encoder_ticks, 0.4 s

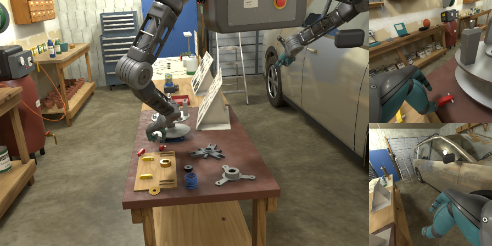R joints 40 78 -83 114 -8 -49 161, 503 -391 319, 57 35 -74, 53 -85 0, 26, tips 15 18 125, 15 76 126, 6 43 74, -10 41 66. L joints -16 39 -39 91 -31 -54 136, 327 328 65, 29 -17 -94, -51 -86 0, 17, tips 15 -24 124, 15 -69 125, 6 -43 74, -10 -40 66. Torso joints 659. Base. Camera -1190 549 704, 91 -21 -34, -25 -97 -6
2504,2934,1098,3345,1958,1486,3883,26,15,18,125,15,76,126,6,43,74,-10,41,66,1862,2492,1600,3086,1696,1433,3598,17,15,-24,124,15,-69,125,6,-43,74,-10,-40,66,659,0,0,2048

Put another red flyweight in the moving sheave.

2505,2935,1098,3344,1958,1486,3883,26,15,18,125,15,76,126,6,43,73,-10,41,66,1895,2451,1594,3026,1685,1448,3597,17,15,-24,124,15,-69,125,6,-43,75,-10,-40,66,659,0,0,2048
